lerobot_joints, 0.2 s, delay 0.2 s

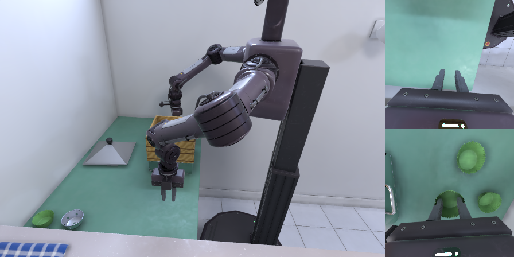R joints 86 32 -124 70 -54 7 103, 545 -251 71, 1 0 -100, 50 -87 1, 34. L joints 92 84 -126 118 -58 -15 44, 315 369 105, 0 0 -100, -97 -26 0, 25. Torso joints 847. Base. Camera 65 900 715, 26 -84 -47, -95 -32 3
{"right_j1.pos": 85.6, "right_j2.pos": 31.8, "right_j3.pos": -123.5, "right_j4.pos": 70.5, "right_j5.pos": -54.4, "right_j6.pos": 7.1, "right_j7.pos": 102.5, "right_grip.pos": 31, "left_j1.pos": 91.6, "left_j2.pos": 84.0, "left_j3.pos": -126.2, "left_j4.pos": 117.6, "left_j5.pos": -58.2, "left_j6.pos": -15.2, "left_j7.pos": 44.1, "left_grip.pos": 23, "t1.pos": 846.8, "forward.pos": 0.0, "left.pos": 0.0, "turn_left.pos": 0.0}

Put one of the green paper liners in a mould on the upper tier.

{"right_j1.pos": 93.6, "right_j2.pos": 31.5, "right_j3.pos": -117.4, "right_j4.pos": 81.7, "right_j5.pos": -65.0, "right_j6.pos": 6.2, "right_j7.pos": 111.2, "right_grip.pos": 33, "left_j1.pos": 91.6, "left_j2.pos": 84.0, "left_j3.pos": -126.2, "left_j4.pos": 117.6, "left_j5.pos": -58.3, "left_j6.pos": -15.2, "left_j7.pos": 44.1, "left_grip.pos": 23, "t1.pos": 846.5, "forward.pos": 0.1, "left.pos": 0.0, "turn_left.pos": 0.0}
